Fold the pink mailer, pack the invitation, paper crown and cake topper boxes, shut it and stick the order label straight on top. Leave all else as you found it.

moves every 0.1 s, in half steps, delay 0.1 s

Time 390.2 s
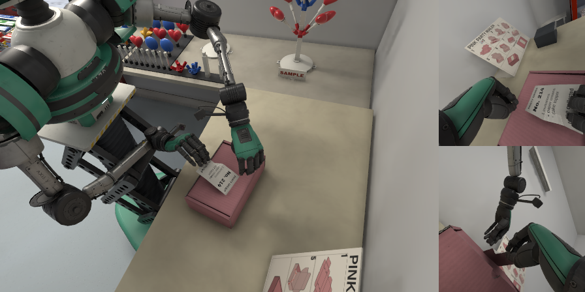C553 R471662359571536440541409493000t514539624i521550623m504552624r487550622l472552610e380649319 L499664353498599485470514594000t514453623i522447626m504448624r487451621l472447609e474605464

R518512480518494489500 L519482564
R510530487513496493500 L511488541t502490496i498509496m500503499
R500536496 Lt501499499i499504498m500501500r500499500
R495526502 Lt501501500i500503499m500500501
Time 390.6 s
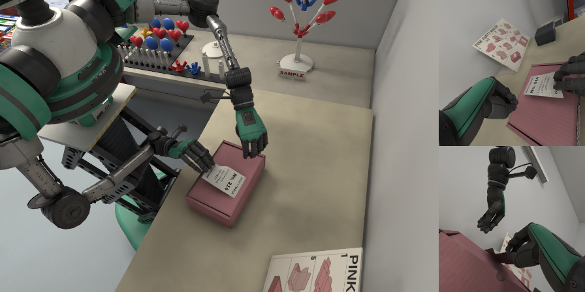C553 R473666356574538445537408485000t514539624i521550623m504552624r487550622l472552610e380649318 L501662362498599485471514595000t514454623i521447626m504448625r487451621l472447609e473602472

L501500498
hold
Lm500500499
hold
R500500500 Lm500501499
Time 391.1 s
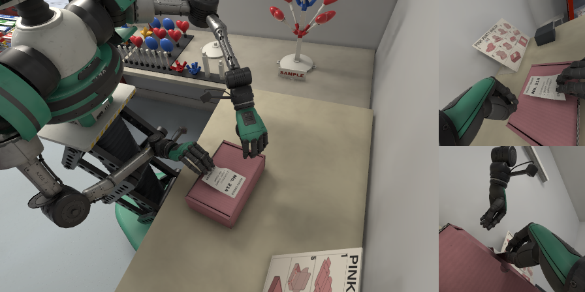C553 R473667356574538445537408486000t514539624i521550623m504552624r487550622l472552610e380649319 L502662361498599485471514595000t514456623i522447626m504448625r487450621l472447609e473602471

L500500500500502500500
R497500501
hold
hold
